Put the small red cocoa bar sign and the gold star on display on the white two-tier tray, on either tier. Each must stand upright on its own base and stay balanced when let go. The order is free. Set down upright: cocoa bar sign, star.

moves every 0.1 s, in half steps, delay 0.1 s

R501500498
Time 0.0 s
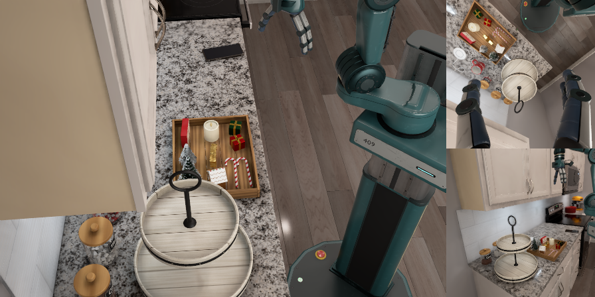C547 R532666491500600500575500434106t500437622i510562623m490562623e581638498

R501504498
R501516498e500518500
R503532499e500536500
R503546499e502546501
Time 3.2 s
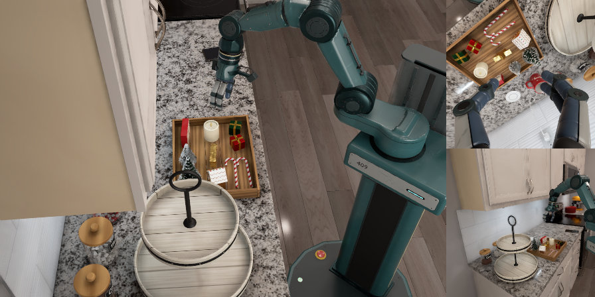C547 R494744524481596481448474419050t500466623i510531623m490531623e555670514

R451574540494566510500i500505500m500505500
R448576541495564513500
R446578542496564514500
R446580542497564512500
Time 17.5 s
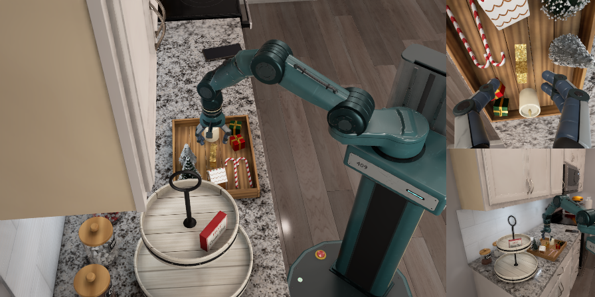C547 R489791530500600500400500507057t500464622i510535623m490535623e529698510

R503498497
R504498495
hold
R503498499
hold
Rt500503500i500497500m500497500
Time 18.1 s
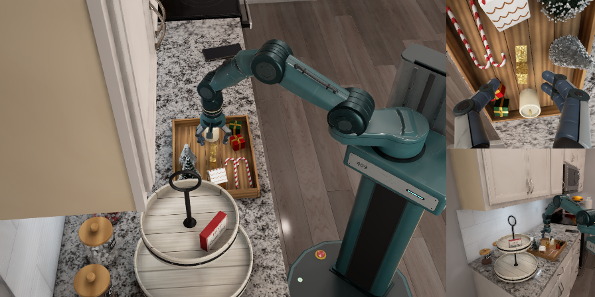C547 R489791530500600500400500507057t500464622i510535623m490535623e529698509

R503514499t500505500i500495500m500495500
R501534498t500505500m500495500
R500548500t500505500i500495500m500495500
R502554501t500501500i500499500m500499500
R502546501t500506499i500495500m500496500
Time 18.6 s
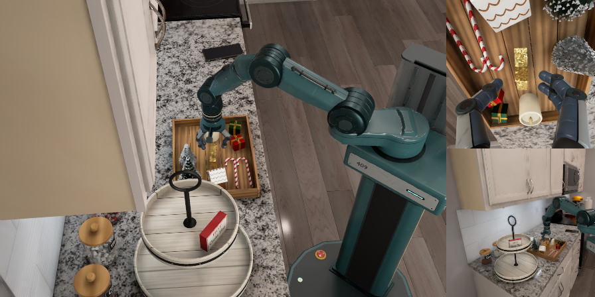C547 R489798530500600500400500507046t500469622i510530623m490530623e527705511

R503534499t500501500i500499500m500499500
R503518499t500507499i500494499m500494499
Rt500500501i500499500m500499500
R503500499
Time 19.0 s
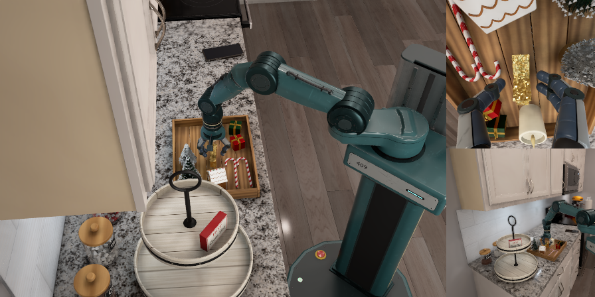C547 R489805530500600500400500507038t500474622i510526623m490527623e526708511

hold
Rt500503500i500498501m500498501
Rt500506499i500495500m500495500
R501500498t500506500
R501502498t500505500i500495500m500495500
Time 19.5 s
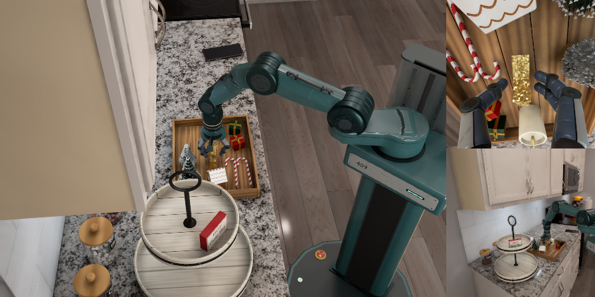C547 R489805530500600500400500507032t500477622i510523623m490524623e526708511

Rt500505500i500495500m500495500
Rt500505500i500495500m500495500
Rt500505500i500495500m500495500
Rt500505500i500495500m500495500
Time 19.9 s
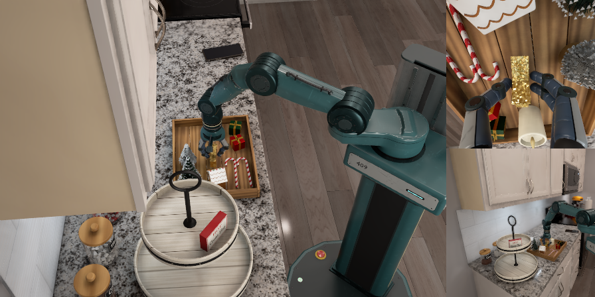C547 R489805529500600500400500507021t500483622i510518623m490518623e526709511

Rt500505500i500495500m500495500
Rt500501500i500499500m500495500
R503496499t500505498i500496499m500496499
R503482499t500512495i500492497m500492497
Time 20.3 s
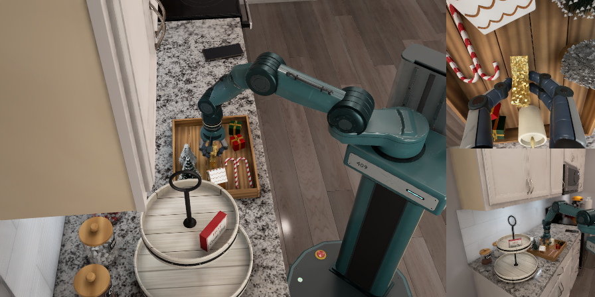C547 R489805529500600500400500507017t500484623i510516624m490515624e526709511

R503462499t500517492i500487495m500489495
R503444499m500489495
R504434500t500516493i500487495m500488495
R504438500
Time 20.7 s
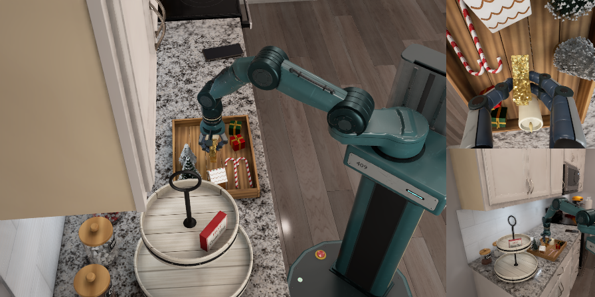C547 R489795529500600500400500507015t500486622i510515623m490515623e528701510

R502448501
R502468501
hold
hold
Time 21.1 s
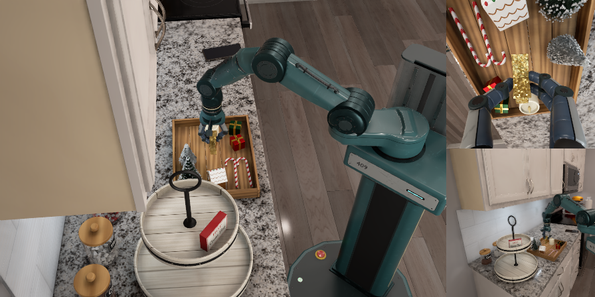C547 R489788530500600500400500507015t500486622i510515623m490515623e530696509

hold
R501476492
R502450484
R505430467
R506422450500496500500
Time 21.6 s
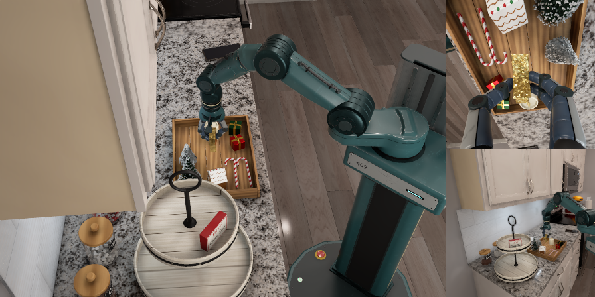C547 R489777525500600500400500507015t500486622i510515623m490515623e532690505

R507422431498486499500
R510426420498476499500
R510432413498468499500
R510436413500466500500
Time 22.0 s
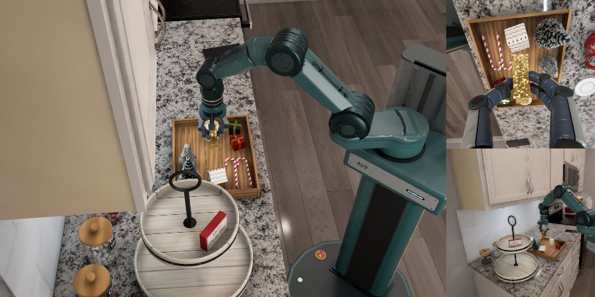C547 R490764510500600499400500491015t500486622i510515623m490515623e538679494

R510442413500464500500
R513446412498464499500
R512450414498464499500
R510452413498464499500
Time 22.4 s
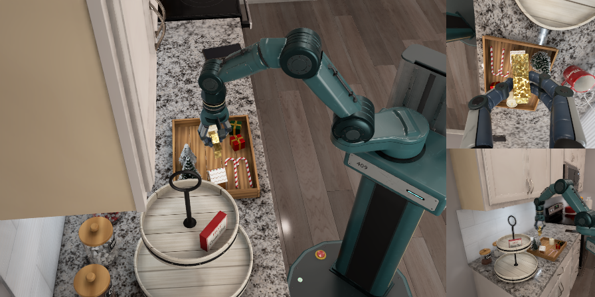C547 R492752491500600499406500466015t500486622i510515623m490515623e544672483

R509454411498464499500
R509456406498464499500
R509464406500466500500
R505472409500470500500
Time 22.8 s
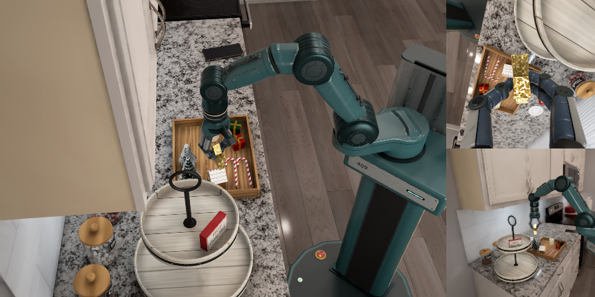C547 R493743469501600499420500440015t500486622i510515623m490515623e548670473

R503484419498476499500
R500494433498482499500
R498500452500488500500
R499502467500492500500
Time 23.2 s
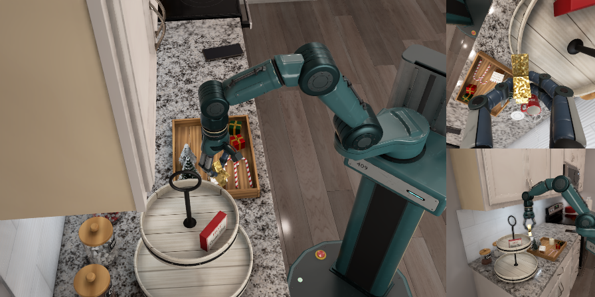C547 R492741457501600499427500431015t500486622i510515623m490515623e547671466

R501502483
R502500494
hold
hold
hold
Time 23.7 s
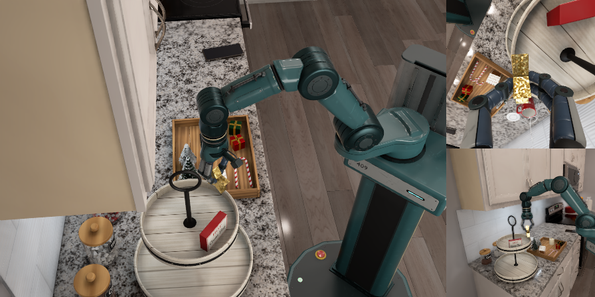C547 R492742454501600499428500430015t500486622i510515623m490515623e547671465

hold
R503498503
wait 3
R498512495500496500500
R492526488499494502500
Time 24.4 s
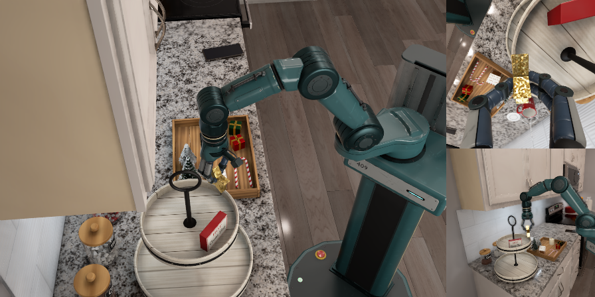C547 R492743454501600499429500429015t500486622i510515623m490515623e546672465

R492532488499492502500
R495532491499490502500
R499530497499492502500
R500524500499494502500
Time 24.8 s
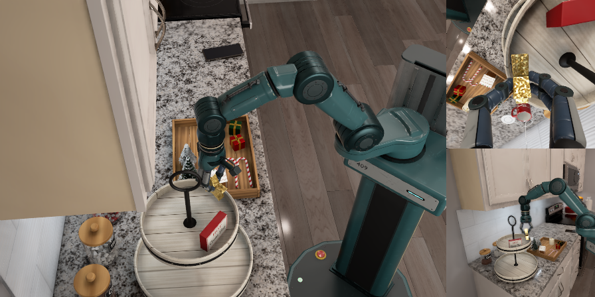C547 R490750452500600498434499425015t500486622i510515623m490515623e543674464

R502518501
R503512499500498500500
hold
R502500501
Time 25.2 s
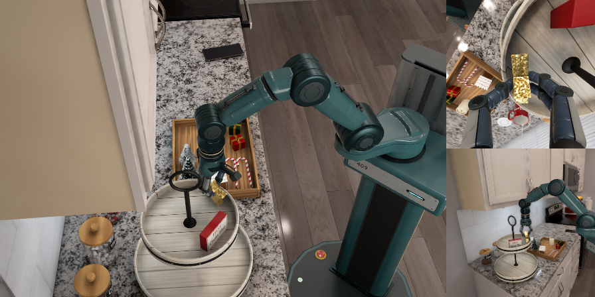C547 R490753452500600498435499424015t500486622i510515623m490515623e542675463

hold
hold
R504498502500498500500t500508497i500493498m500494498
Rt500501500i500499500m500499500
Rt500499500i500502500m500501500
